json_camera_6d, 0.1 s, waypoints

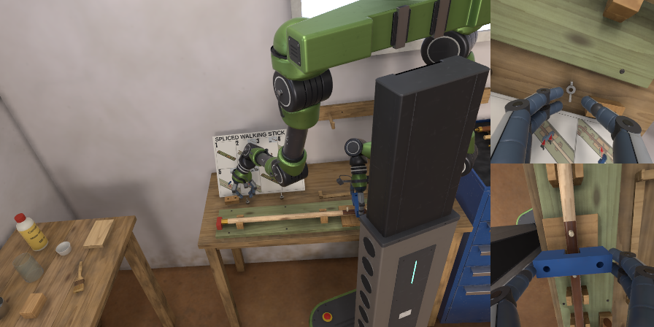R 462 158 1465, 15 79 60, 5 -61 79, 102, tips 0 -58 145, 12 61 147, -12 60 147. L 2 146 1678, 15 79 59, -98 22 -4, 26, tips 0 22 146, 12 -21 146, -12 -21 146. Base. Camera 1171, -15 -79 -60
{"right": {"position": [0.462, 0.158, 1.465], "rotation": [-0.988, 0.090, 0.127, 0.046, -0.612, 0.790], "gripper": 0.102, "thumb": [0.000, -0.058, 0.145], "index": [0.012, 0.061, 0.147], "middle": [-0.012, 0.060, 0.147]}, "left": {"position": [0.002, 0.146, 1.678], "rotation": [0.163, 0.573, -0.803, -0.975, 0.218, -0.043], "gripper": 0.026, "thumb": [0.000, 0.022, 0.146], "index": [0.012, -0.021, 0.146], "middle": [-0.012, -0.021, 0.146]}, "base": [0.000, 0.000, 0.000]}

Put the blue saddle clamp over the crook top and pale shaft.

{"right": {"position": [0.466, 0.180, 1.482], "rotation": [-0.988, 0.089, 0.126, 0.045, -0.613, 0.789], "gripper": 0.087, "thumb": [0.000, -0.034, 0.146], "index": [0.012, 0.040, 0.148], "middle": [-0.012, 0.039, 0.148]}, "left": {"position": [0.002, 0.146, 1.678], "rotation": [0.157, 0.574, -0.804, -0.976, 0.215, -0.037], "gripper": 0.025, "thumb": [0.000, 0.022, 0.146], "index": [0.012, -0.021, 0.146], "middle": [-0.012, -0.020, 0.146]}, "base": [0.000, 0.000, 0.000]}
